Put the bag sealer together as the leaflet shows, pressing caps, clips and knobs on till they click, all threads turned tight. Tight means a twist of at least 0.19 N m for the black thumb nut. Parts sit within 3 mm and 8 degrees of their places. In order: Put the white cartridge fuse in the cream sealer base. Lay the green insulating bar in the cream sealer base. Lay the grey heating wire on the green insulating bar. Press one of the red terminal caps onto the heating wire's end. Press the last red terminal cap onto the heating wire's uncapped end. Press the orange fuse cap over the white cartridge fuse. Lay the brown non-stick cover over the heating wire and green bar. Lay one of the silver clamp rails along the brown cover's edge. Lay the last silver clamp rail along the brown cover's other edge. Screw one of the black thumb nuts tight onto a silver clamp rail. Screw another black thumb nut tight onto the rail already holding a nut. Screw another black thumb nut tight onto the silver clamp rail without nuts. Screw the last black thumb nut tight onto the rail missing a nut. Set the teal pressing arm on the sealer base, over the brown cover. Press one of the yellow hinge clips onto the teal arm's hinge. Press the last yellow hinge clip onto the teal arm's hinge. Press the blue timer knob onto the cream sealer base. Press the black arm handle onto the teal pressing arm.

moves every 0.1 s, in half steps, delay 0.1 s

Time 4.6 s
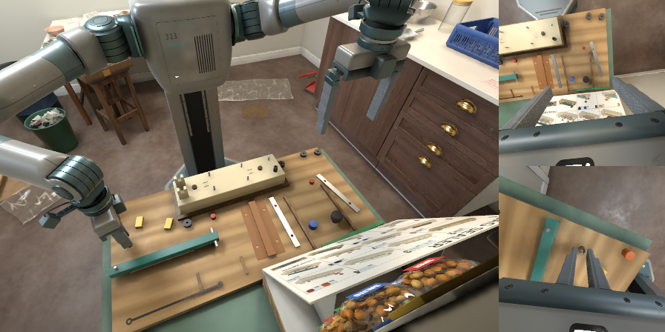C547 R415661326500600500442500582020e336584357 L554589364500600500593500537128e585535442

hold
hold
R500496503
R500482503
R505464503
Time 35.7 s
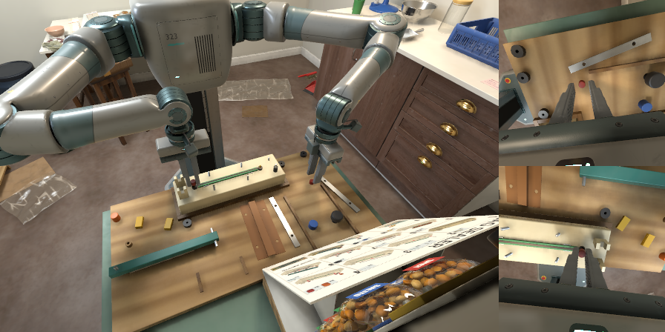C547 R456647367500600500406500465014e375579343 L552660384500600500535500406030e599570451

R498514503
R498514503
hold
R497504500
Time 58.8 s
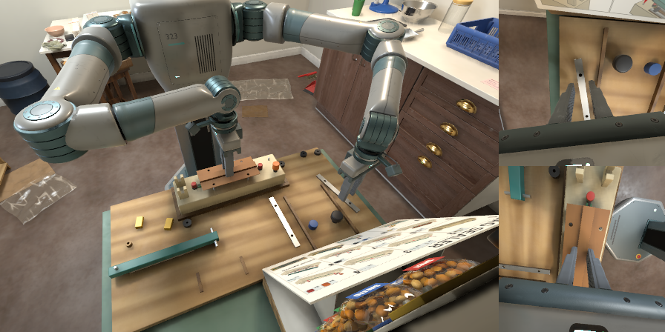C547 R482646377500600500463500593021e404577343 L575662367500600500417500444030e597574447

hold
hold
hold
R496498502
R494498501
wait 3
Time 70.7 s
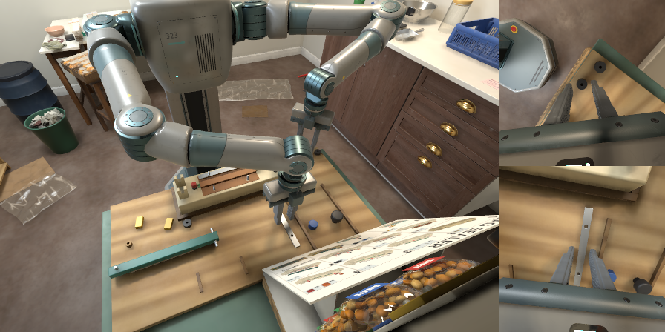C547 R524665347500600500593500538032e439589356 L549660417500600500591500458040e606568475

R497502500500500500468
hold
R496498502
hold
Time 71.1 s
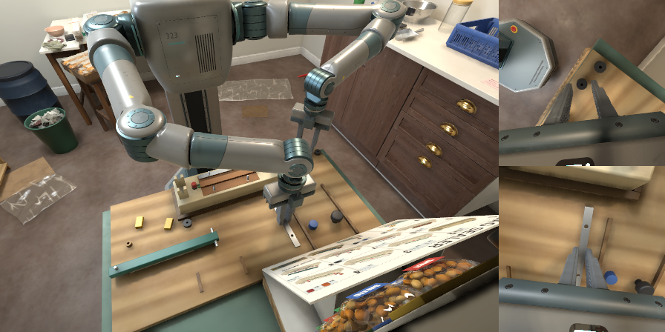C547 R524666346500600500592500538015e440589356 L549660417500600500591500458040e606568475

R496488502
R497472500
R492446504500494500500
R483420510500484500500
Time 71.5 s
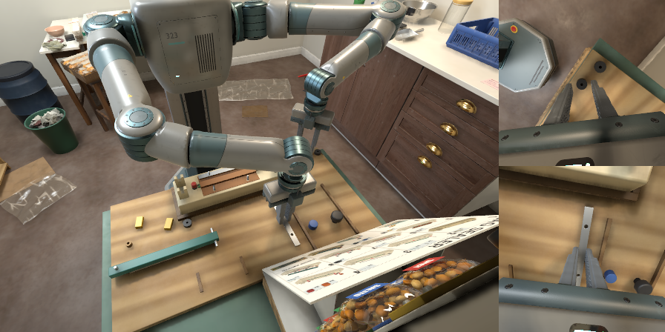C547 R524664347500600500592500538015e439589356 L549660417500600500591500458040e606568475

R460410526500458500500
R428418542500424500500
R404438557502394501500
R389456564502380501500
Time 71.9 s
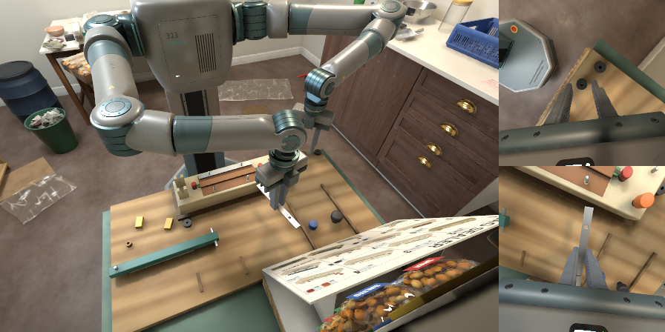C547 R516649351501600499576500565015e433580351 L549660417500600500591500458040e606568475

R387470567502376501500
R385480568500376503500
R393486564502382504500
R406492556502396504500
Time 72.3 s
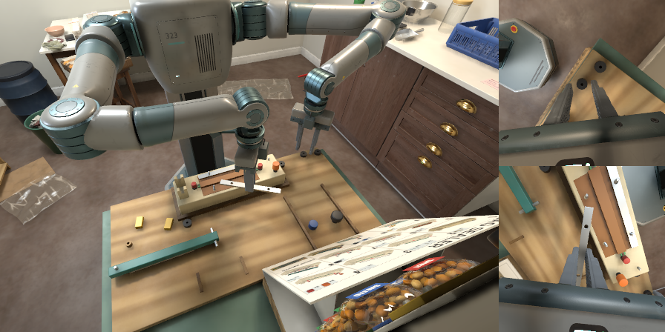C547 R497644363501600499510501599015e415576345 L549660417500600500591500458040e606568475

R428498542503420502500
R453504528502450501500
R474510516502474501500
R488514506e496502499
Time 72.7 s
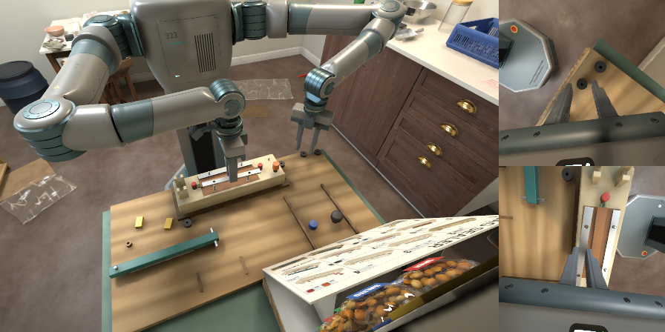C547 R485644370500600499465501594015e405576343 L549660417500600500591500458040e606568475

R495514504e500502500
Re500504500
hold
hold
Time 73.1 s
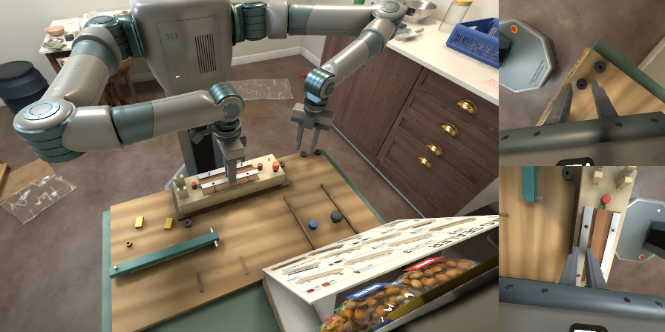C547 R484646370500600500463500593015e404577343 L549660417500600500591500458040e606568475

L497498500
hold
L497506500
R497500500 L497518500
R497504500 L497528500
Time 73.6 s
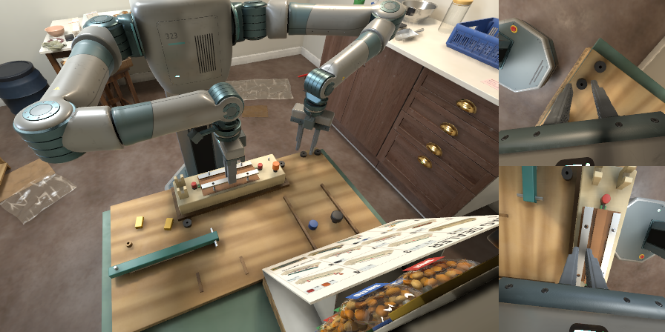C547 R484646370500600500463500593015e404577343 L549660417500600500591500458040e606568475

R497510500 L497528500
R497516500 L497522500
R498520499
R498520499 L499502502498500499460
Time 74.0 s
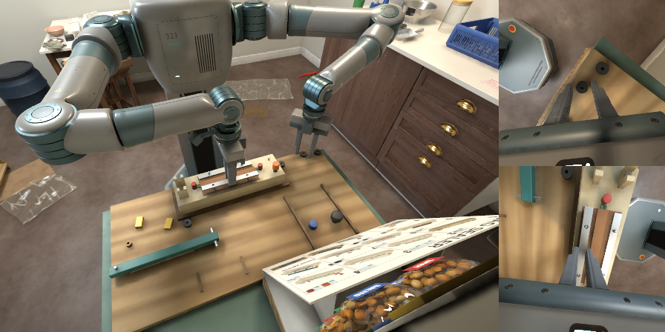C547 R484649370500600500463500593015e404578343 L549666417500600500591500458040e605571473

R498522499
R497518500
L497498500
hold
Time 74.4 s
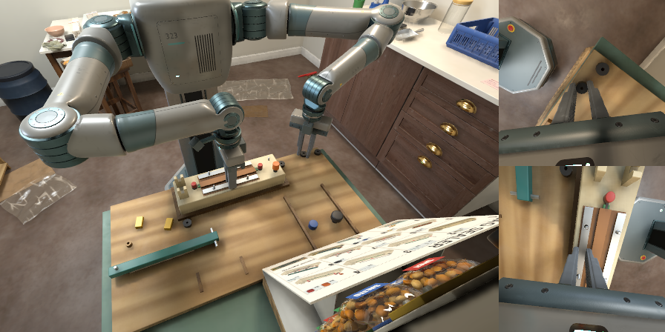C547 R484652370500600500463500593015e404581343 L549666417500600500591500458023e605571474

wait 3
R497502500500500500510
R497502500500500500503
R492502501 L497490500
R483496496 L497474500
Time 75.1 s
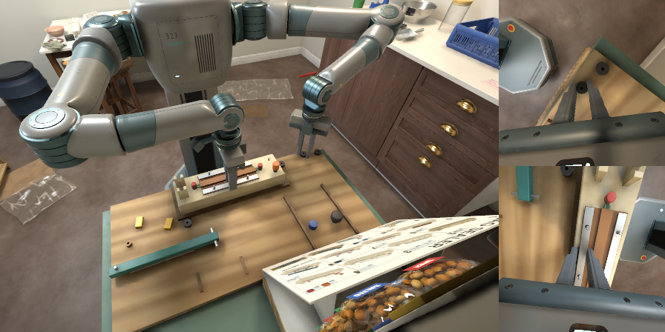C547 R484653370500600500463500593018e404581343 L549666417500600500591500458023e605571474

R471490492 L488450496500492500500e497474493
R462482488 L468426487500476500500e495460477
R460474484 L438418473500454500500e484454440
R463464479 L410428461502432501500e470456403
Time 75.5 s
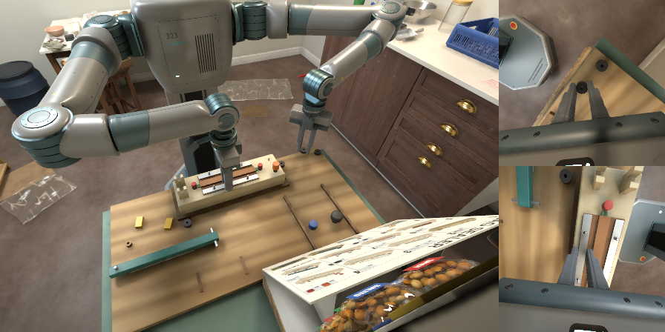C547 R481651368500600500463500593018e400580343 L547658416500600499593500463023e605567473

R465460463500500500522 L391442450502416501500
R460464435 L380458445502408501500
R451472407 L376468444500402500500
R443478386 L370476442499398502500e420474360
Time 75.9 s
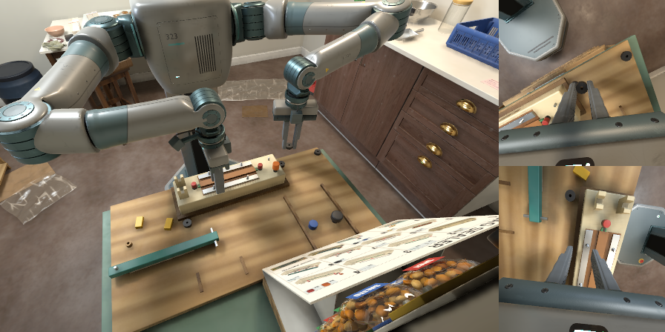C547 R474645362500600500463500593040e392576342 L530647407501600500600499509023e598560452

R437482377 L370480442499398502500
R436486372 L373484444499400502500
R435490373 L385490448499408502500
R439494378 L404494456499422502500
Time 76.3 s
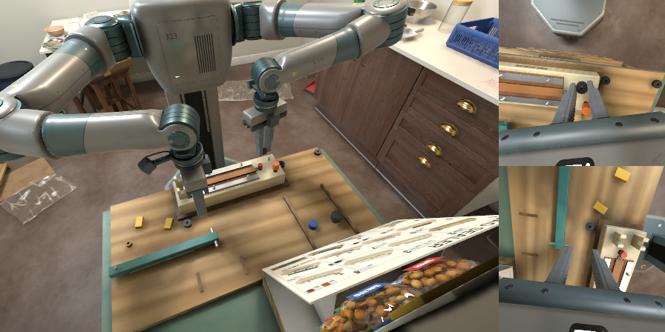C547 R464642340500600501463499593040e379575342 L507644397501600500575499566023e582555428

R447494394 L427498468499442502500
R462496422 L455502480499464502500
R477496452 L477508491499480502500
R491498479 L492512497
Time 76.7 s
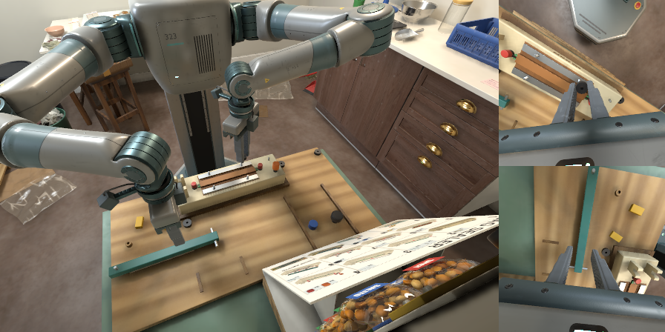C547 R454641320500600501463499593040e372575343 L492643390501600501544499590023e570555415

R497498493 L499512502
L500508503
hold
hold
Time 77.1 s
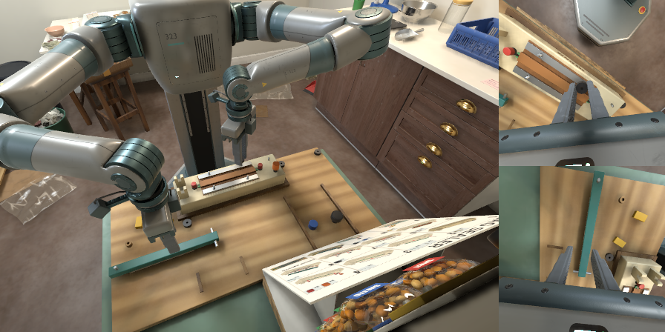C547 R453641317500600500463500593040e372575343 L491645389500600500541500591023e569556414

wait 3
R504498505 L503498502
Re510496497 L505500503
hold
hold
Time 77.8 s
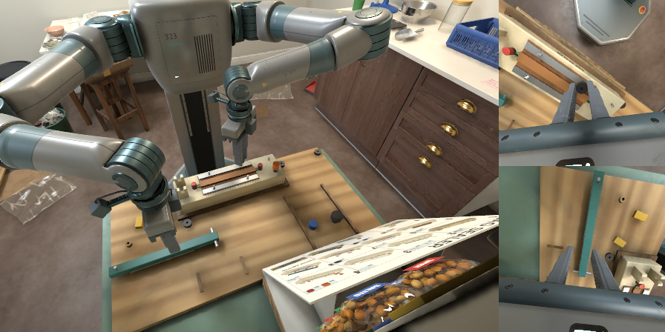C547 R453642317500600500463500593040e372574343 L491646389500600500541500591023e570557414

R500498503
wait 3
L498500503
L498504503
L499510502
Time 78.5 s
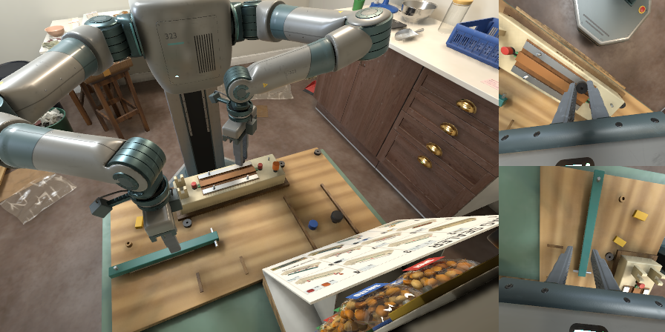C547 R453641317500600500463500593040e372574343 L492646389500600500541500591023e570557414

L499514502
L500516500
L500514503498532499500
L500506503500578500500e498502499
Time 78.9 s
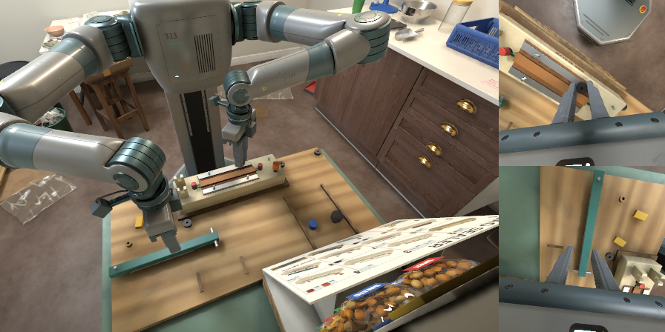C547 R453642317500600500463500593040e372574343 L491649389500600500541500591023e569558413

L500500503500614500500
L500500503500630500500
L500500503500632500500e500502500
L500500503500634500500
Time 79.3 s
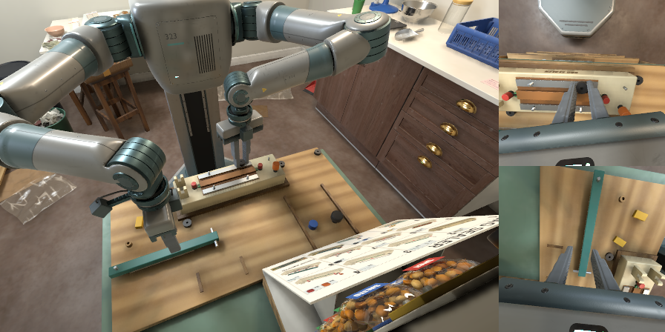C547 R453642317500600500463500593040e372574343 L491649389500600500590500545023e569559413

L500500503500634500500
L500500503500634500500
L500500503500634500500e498502499
L500500503500634500500
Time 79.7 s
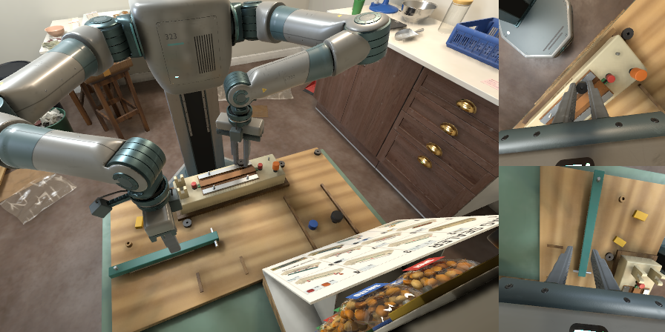C547 R453642317500600500463500593040e372574343 L491649389500600500593500464023e569559413

L500500503500634500500
L500500503500634500500e498502499
L500500503500634500500
L500500503500632500500
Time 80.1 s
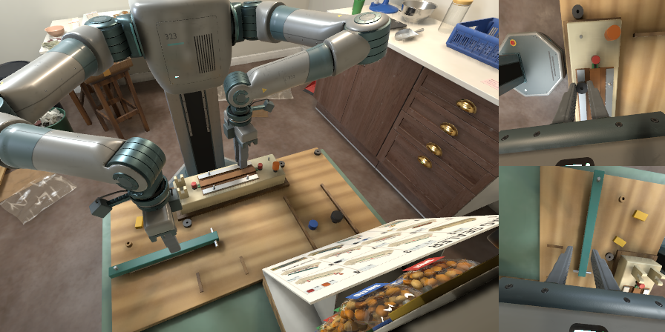C547 R453641317500600500463500593040e372574343 L491649389500600500536500407023e569559413

L500500503500632500500e500502500
L500500503499634502500
L500500503500634500500
L500500503500634500500e498502499
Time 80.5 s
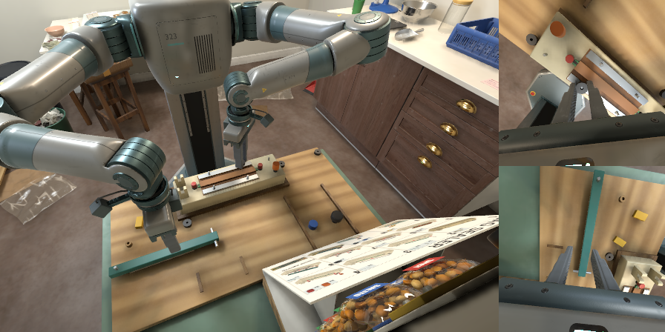C547 R453642317500600500463500593040e372574343 L491649389500600500456500410023e569559413

L500500503500634500500
L500500503500634500500
L500500503500634500500
L500500503500634500500e498504499
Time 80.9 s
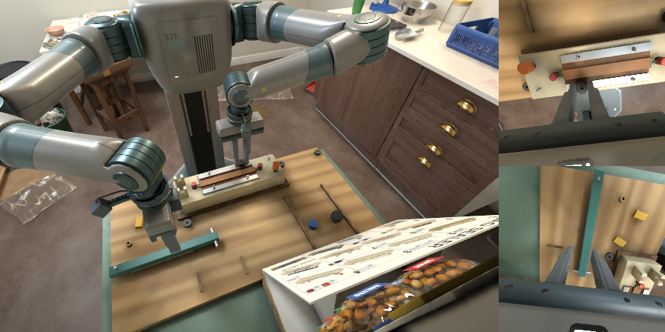C547 R453641317500600500463500593040e372574343 L491649389500600500404500473023e569559413

L499500502500634500500
L499500502500634500500
L499500502500632500500e498500499
L499500502500608500500
